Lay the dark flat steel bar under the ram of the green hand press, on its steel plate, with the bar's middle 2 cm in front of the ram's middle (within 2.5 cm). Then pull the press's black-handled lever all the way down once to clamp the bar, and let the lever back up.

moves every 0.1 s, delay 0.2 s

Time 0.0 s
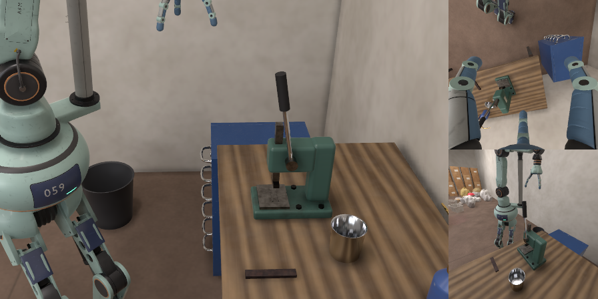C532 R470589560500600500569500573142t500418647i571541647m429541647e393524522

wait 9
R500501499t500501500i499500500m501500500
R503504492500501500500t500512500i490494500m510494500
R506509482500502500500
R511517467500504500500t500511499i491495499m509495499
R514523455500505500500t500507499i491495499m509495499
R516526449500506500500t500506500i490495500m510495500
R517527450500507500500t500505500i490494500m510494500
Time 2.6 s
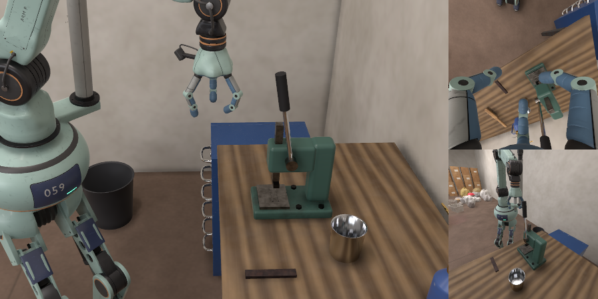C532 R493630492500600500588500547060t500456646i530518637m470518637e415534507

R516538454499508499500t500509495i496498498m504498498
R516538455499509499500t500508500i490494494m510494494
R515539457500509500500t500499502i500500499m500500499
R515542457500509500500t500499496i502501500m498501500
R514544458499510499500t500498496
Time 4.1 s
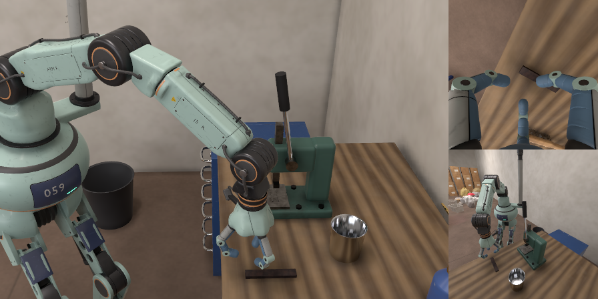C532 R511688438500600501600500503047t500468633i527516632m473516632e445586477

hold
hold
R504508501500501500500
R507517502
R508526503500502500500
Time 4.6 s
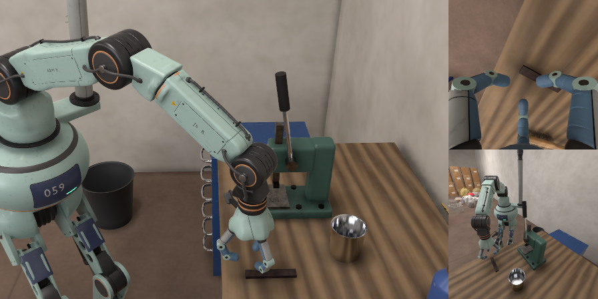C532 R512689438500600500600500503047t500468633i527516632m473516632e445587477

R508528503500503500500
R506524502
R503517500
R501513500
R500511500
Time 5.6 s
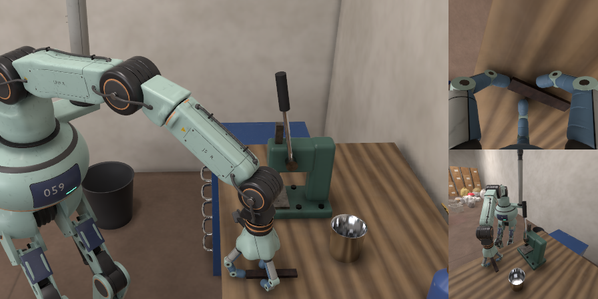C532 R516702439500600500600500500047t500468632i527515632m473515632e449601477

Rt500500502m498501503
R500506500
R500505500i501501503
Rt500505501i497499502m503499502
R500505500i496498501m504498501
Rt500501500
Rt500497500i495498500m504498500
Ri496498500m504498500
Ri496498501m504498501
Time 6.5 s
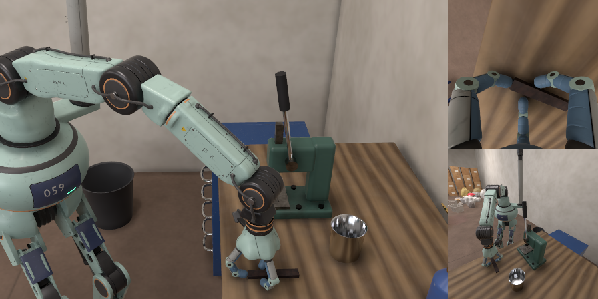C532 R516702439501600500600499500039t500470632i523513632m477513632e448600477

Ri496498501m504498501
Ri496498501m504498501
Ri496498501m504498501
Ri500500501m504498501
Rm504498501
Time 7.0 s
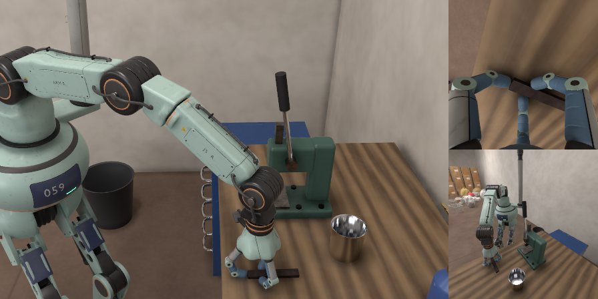C532 R516702439501600500600499500032t500469632i518510632m482510632e449600477

Rt500502500i496498498m503498498
R498505501t500508498i488493493m511494493
Rt500515494i480489486m517490486
Rt500515493i479488484m520489484
Ri479490484
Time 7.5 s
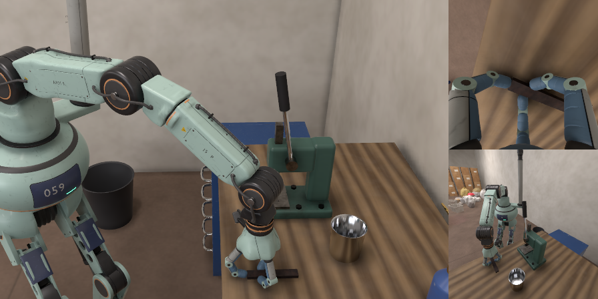C532 R516703439500600500600500500028t500472631i518508631m483509631e448600477

R499503500t500511495i479492485m521491485
R499498500i481495488
R499492500i481495489
R498481500
R497472500t500508496m521492483
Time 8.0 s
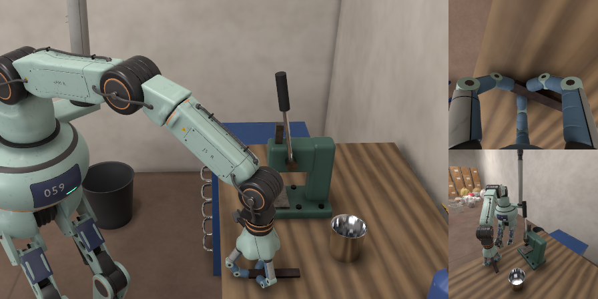C532 R516702439500600500600500500022t500477630i515506629m484507631e448599477

R496470500i481495488
R497475500
R498485500
Rm522493482
Ri481496488
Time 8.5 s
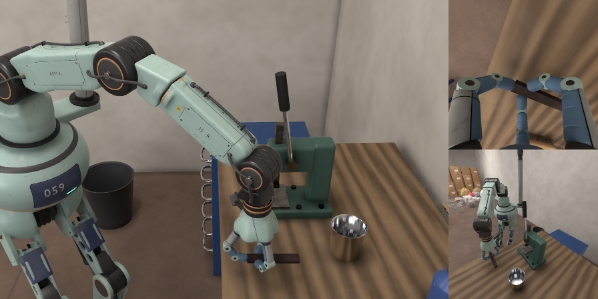C532 R514689439500600500600500500022t500477630i515506630m484507632e446589477

hold
R500500502
R500500511500500499500t500507496
R499500523500500498500i480496488m523493481
R499500538500499497500
R499500550500499497500
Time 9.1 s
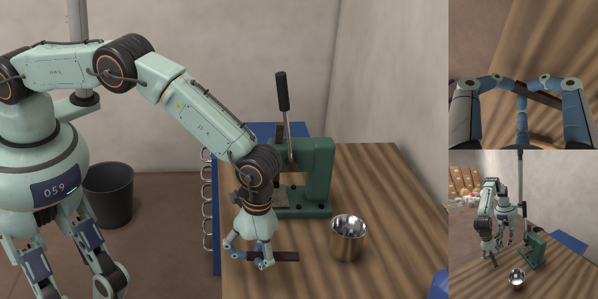C532 R514689444501600500600499500022t500477630i515507630m484507632e446585480

R498500555500499497500t500506497m523492480
R498501555500499496500
R498501556500499496500i480496488
R498501555501499496500
R498501555501499496500m524493479
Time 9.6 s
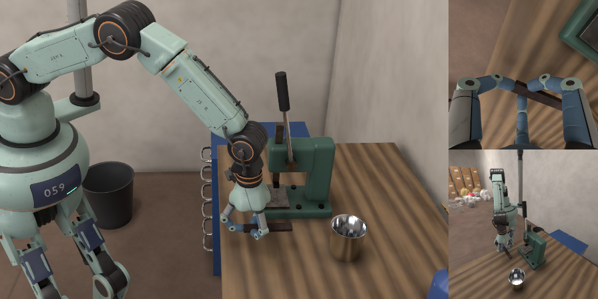C532 R513690470507600500600493502022t500477630i515507630m484507632e446571493

R499501552501499497500
R503502543501500498500i480497488
R506504533500500498500
R506506522t500505498i480497489
R506507514501499499500
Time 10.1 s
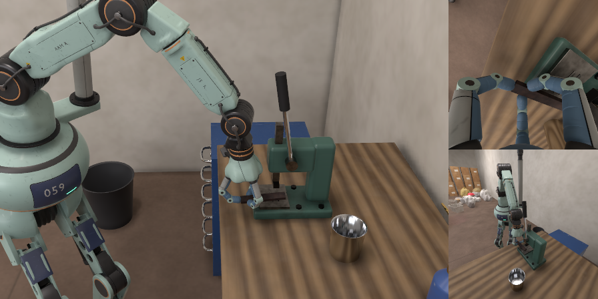C532 R514691497513599500599487502022t500477630i515507630m484507632e447566505

R504504506
Rt500504498i486495492m519494484
R500500500t500501500i494499498m507498496
Rt500499500i501500500m499500500
Rt500497500i502502500m497502500
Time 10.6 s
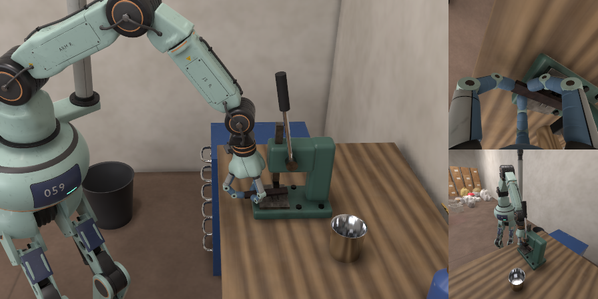C532 R516694502514599501599486503023t500477630i516507630m484507632e448568507

Rt500495500i503503499m496503500
Rt500494501i506505500m493506500
Rt500499502i506505501m494505501
Ri504504502m496504501
hold
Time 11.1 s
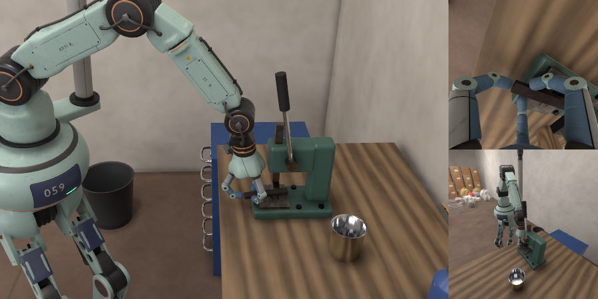C532 R516693502514599501599486503037t500471631i522511631m478512632e448568506

Rm500501500
hold
hold
R493492500t500494504i510506508m490506508
R486482500499501500500t500490509i511506510m489507510
R482469500495501500500t500487510i511506509m489506509
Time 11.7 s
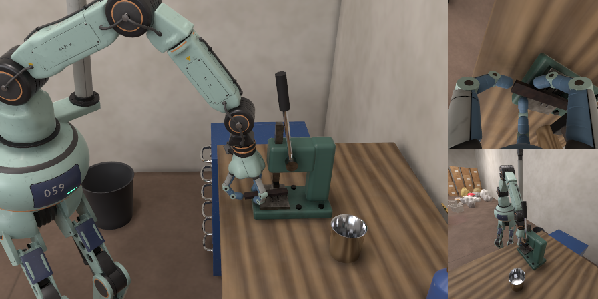C532 R515692502514599501599486503041t500472633i525514634m475514634e447567506

R483458502490501500500
R490447504482503500500
R498438506474504500500t500497502
R503434506470504500500t500500499
R505434505470505499500t500500499
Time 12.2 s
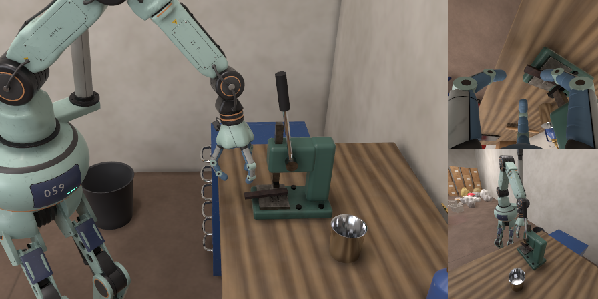C532 R508668503515596475599486503066t500459644i535520643m464520643e435549515

R506433505469505498500
R508435505468505499500
R518442505465506499500
R529449505462506499500
R539456506460506499500
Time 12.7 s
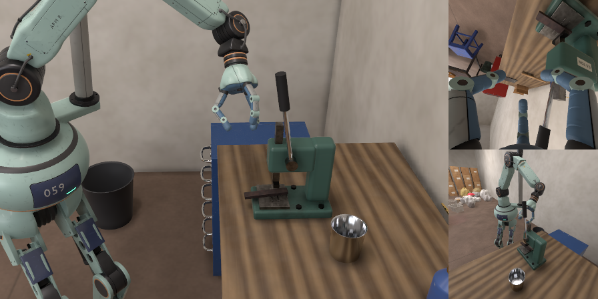C532 R512632504512566426599484502066t500459643i535520643m464520643e433547530

R544464504459506498500
R539474493465505498500
R532481481471504498500
R520488470481502499500
R509496465491500500500
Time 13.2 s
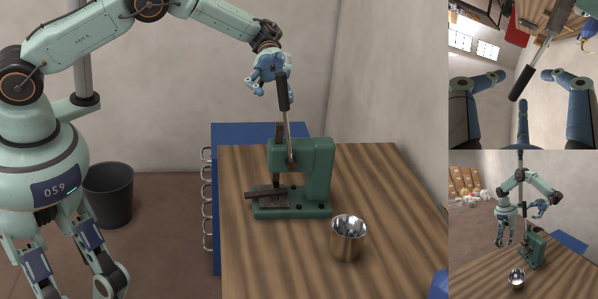C532 R533611499503505400598483502066t500459643i535520643m464520643e452575540

R503499468
R501500474499500500500
R501501486
hold
R500500500
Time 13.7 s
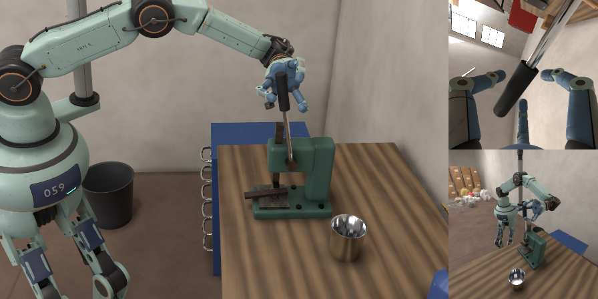C532 R535611487503500400598483503066t500459643i535520643m464520643e454578533

hold
Rt500503498i496498494m505498494
R499500500t500506493
R498500501i496498494m504498494
R498500501i496498494m504498494
R498500501t500501498i496497495m504498495
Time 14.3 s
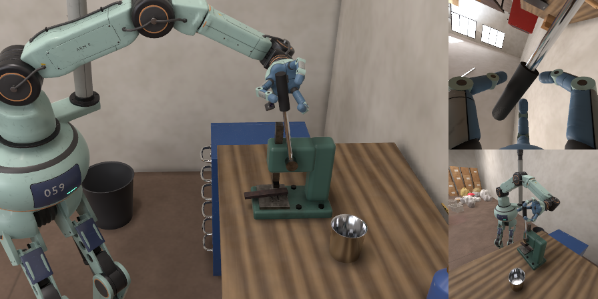C532 R534610487503500400598483503055t500464637i531518637m469518637e454577533

R498500501t500501499i496497497m504497497
R498500501t500502498i496498499m504497499
R498501501t500503497i496498500m505497500
R498501501t500503498i495498500
R498500501t500504499i495497500m505498500
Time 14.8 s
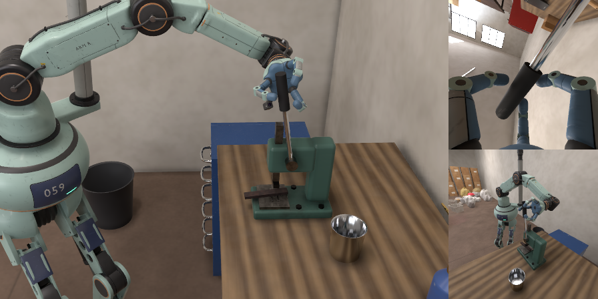C532 R533611487503500400598483503043t500468633i525514633m476514633e454576533

Rt500504500i495497500m505497500
R498500501i495497500
R498500501t500505500i495497500m504497500
R498500501t500506500i495497500m505497500
R497500501500500499500i495497500
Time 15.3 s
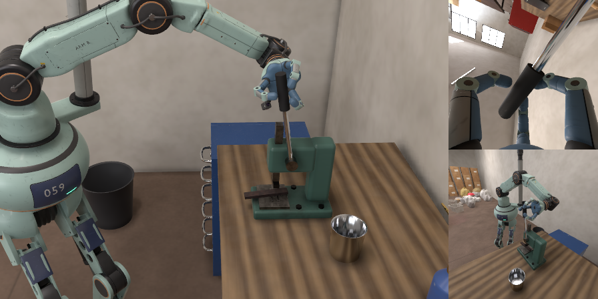C532 R532611488503500400598483503031t500472633i518511633m481511633e453575533

R490501500500500495500t500505500i495497500m505497500
R480504500500500490500t500504499i495497499m505497499
R468509499500500484500t500500499i495497499m505497499
R461514499501500479500i495496499m505497499
R459519500501501476500i495496499m505497499
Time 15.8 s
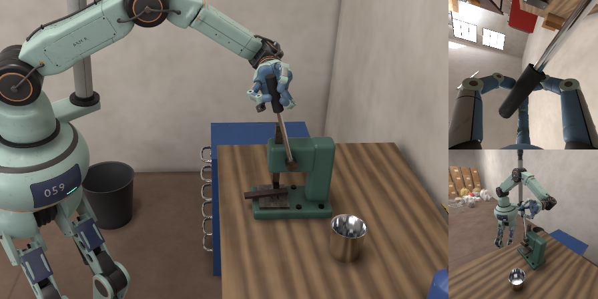C532 R522614487504500400593465504018t500478633i512508633m488507633e450568533

R459523500501501476500i495496499m505497500
R463527500501501476500i495496499m505497500
R465531500501501476500i494496499m505497500
R469534500501501476500t500503499i498498498m501499498
R472537500502501476500t500509496i491494492m508495492
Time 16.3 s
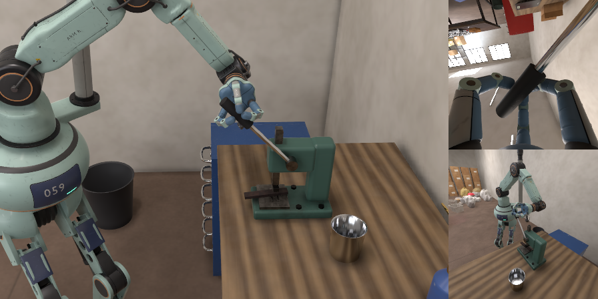C532 R503626487504499400571430503012t500476633i508505634m493505634e446562532

R477540500502501476500t500515492i484490484m515491485
R481542500501501476500t500518489i480487478m520488479
R485542502501500477500i481488480m519489481
R490538504501500480500t500516490i480489480m520490481
R494531506501500484500t500514491i479490482m520491482
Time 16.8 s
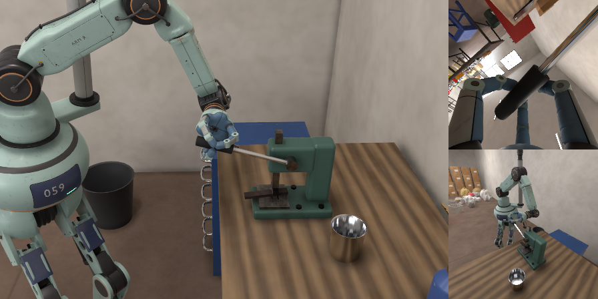C532 R491648485504500400534406501002t500484631i505501631m495500631e451572533

R497524506501500488500t500514491m521491482
R499521506501500490500t500514490i478491481
R500521506501500491500t500514489i478491480
R501520506501500492500t500514489m521491480
R501521506501500494500t500513489
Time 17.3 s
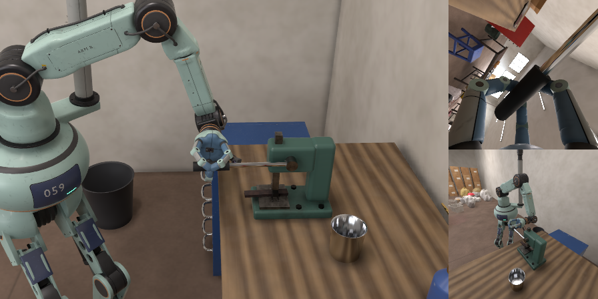C532 R489661485503500400507400500000t500490632i505503633m495501632e456581534

R501518506500500498500t500512489i476485478m524487478
Ri476481476m524484476
Rt500510490i475480475m525483475
Ri475479474
R501510505
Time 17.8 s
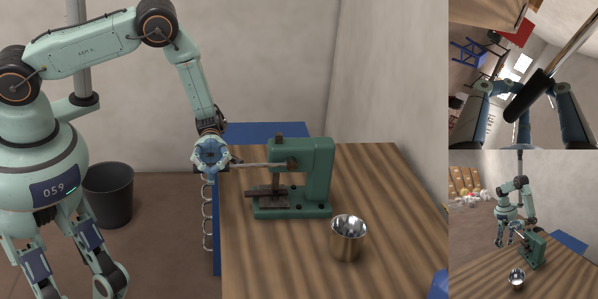C532 R490663485503501400501400499000t500494631i505509634m496506634e457583534

R500502505498500507500
R500491505498500513500
R502474505498500520500
R504459505498499524500
R509451506498499527500t500515487i480486476m522491477
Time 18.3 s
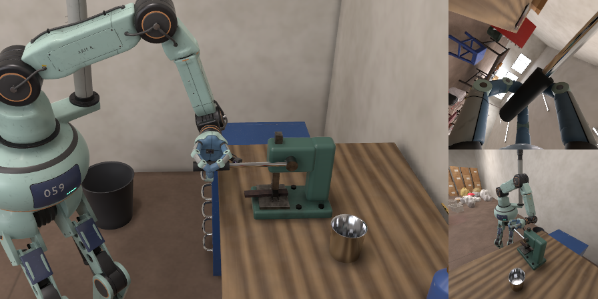C532 R490655485503501400521402499000t500490633i503504634m495499634e454578534

R515452506498500528500
R521452506498500528500
R526453506498499528500
R532457507498499528500i476485475m525489476
R536461507499500527500
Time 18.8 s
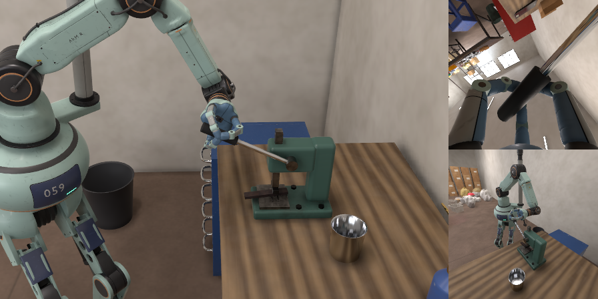C532 R498632485503501400562421501000t500490632i504504634m495499633e446563532

R541465507499499527500
R544470507499499527500
R548475507499499528500t500515487
R548480507498499526500t500515488i477486476m524490477
R538487507498498520500t500506497i488492490m514496490
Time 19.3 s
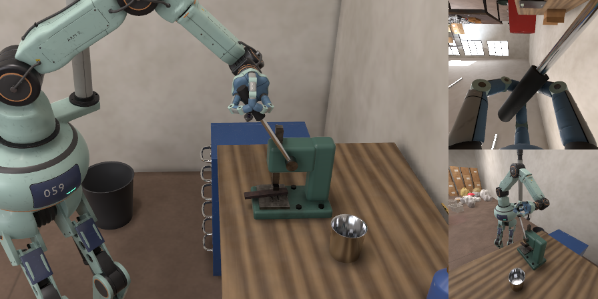C532 R522613486502501400594465502000t500490633i503503634m495498634e448566532

R527493507499499514500t500483510i514507508m487511508
R514497506499499507500t500472513i535520512m466523512
R506498505t500470512i537521511m462526511
Rt500476505m465523506
Rt500488501m485510501
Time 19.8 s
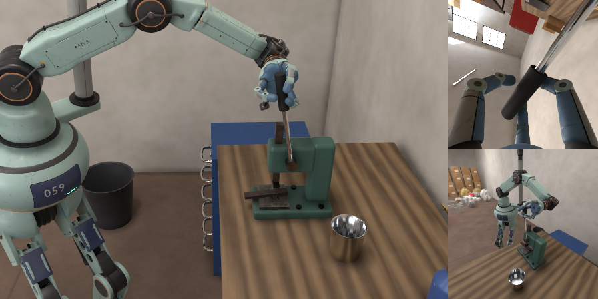C532 R531611488503500400598482503051t500466645i528517646m471516646e453574533

Rm497502500
hold
R500500502t500498500m503498500
R501500512500500501500
R501500524
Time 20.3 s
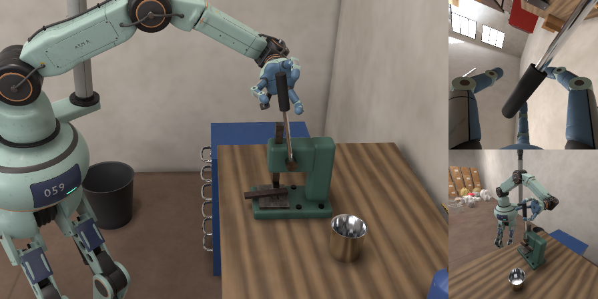C532 R531610489503500400598482503080t500453647i541524647m457525647e453574534

R495499535
R485499542
R467500540
R454499533
R457499524
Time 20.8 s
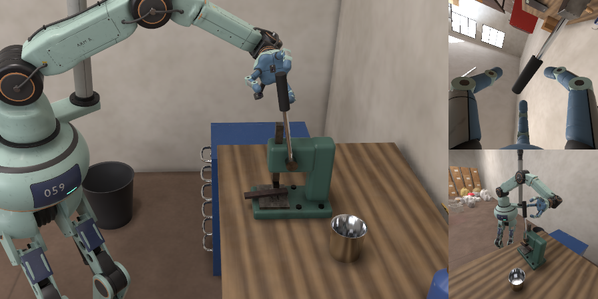C532 R524610506504500400598483504080t500452647i541524647m458524647e450571542

R469500515
R485500507
hold
hold
hold
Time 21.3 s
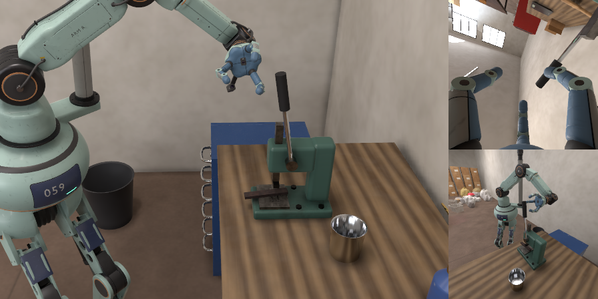C532 R511610514504500400598482504080t500452647i541524647m458524647e443562545

hold
R500500500
hold
hold
hold
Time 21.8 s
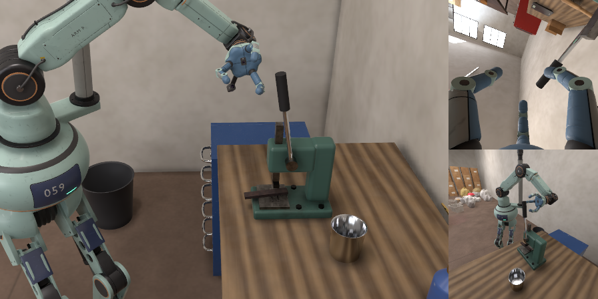C532 R511610514503500400598482503080t500452647i541524647m458524647e444562545

hold
hold
hold
hold
hold
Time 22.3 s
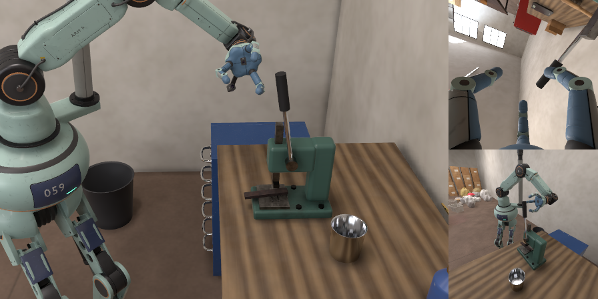C532 R511610514503500400598482503080t500452647i541524647m458524647e444562545

done
